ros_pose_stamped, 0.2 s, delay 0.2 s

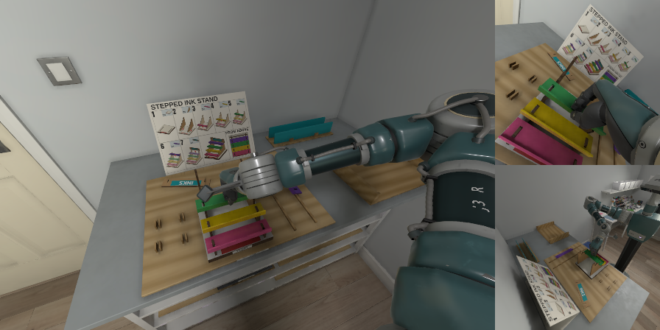R 484 -112 135, 9 6 -99, 99 8 10, 0, tips 15 39 124, 20 52 126, 6 51 125, -10 41 57, -20 39 54. Base. Head -21 40. Camera 133 -34 560, 72 -27 -64, -36 -93 0
pose: {position: {x: 0.4838, y: -0.1122, z: 0.1351}, orientation: {x: 0.675, y: 0.736, z: 0.055, w: 0.012}}
gripper: {position: 0.0000}
thumb: {thumb_x: 0.0150, thumb_y: 0.0391, thumb_z: 0.1240}
index: {index_x: 0.0204, index_y: 0.0525, index_z: 0.1256}
middle: {middle_x: 0.0060, middle_y: 0.0511, middle_z: 0.1246}
ring: {ring_x: -0.0099, ring_y: 0.0415, ring_z: 0.0575}
little: {little_x: -0.0202, little_y: 0.0385, little_z: 0.0536}
base: {forward: 0.0000, left: 0.0000, turn_left: 0.000}
head: {pan: -0.366, tilt: 0.692}

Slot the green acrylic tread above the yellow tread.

pose: {position: {x: 0.4835, y: -0.1148, z: 0.1337}, orientation: {x: 0.675, y: 0.736, z: 0.051, w: 0.013}}
thumb: {thumb_x: 0.0200, thumb_y: 0.0721, thumb_z: 0.1069}
index: {index_x: 0.0195, index_y: 0.0347, index_z: 0.1173}
middle: {middle_x: 0.0044, middle_y: 0.0368, middle_z: 0.1156}
ring: {ring_x: -0.0104, ring_y: 0.0411, ring_z: 0.0564}
little: {little_x: -0.0194, little_y: 0.0384, little_z: 0.0540}
base: {forward: -0.0001, left: -0.0001, turn_left: 0.000}
head: {pan: -0.364, tilt: 0.693}
